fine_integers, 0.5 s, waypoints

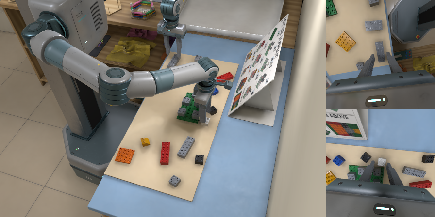R 698 -103 53, -1 1 -100, 3 -100 -1, 46. L 420 193 70, 0 0 -100, -100 -3 0, 46. Camera 1011 -942 1142, -34 56 -76, 90 43 -8
69840,-10283,5331,-31355,-499,131,4637,41954,19339,6950,-22528,21859,-8,4637

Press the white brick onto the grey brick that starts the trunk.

70276,-10705,3638,-31382,-389,10,4637,41953,19364,6943,-22529,21868,-15,4637
